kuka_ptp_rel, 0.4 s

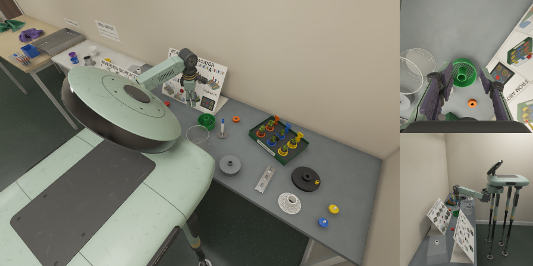R joints -85 110 74 103 67 100 38, 624 226 982, 0 0 -100, 87 49 0, 48. Torso joints 605. Base. Camera -20 -318 1736, 49 39 -78, 57 -82 -5

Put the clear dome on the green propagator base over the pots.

PTP_REL {A1 0.00, A2 0.07, A3 -0.07, A4 0.12, A5 -0.04, A6 0.00, A7 -0.13}
SET_base({forward 13.8, left 73.1, turn_left 0.00})
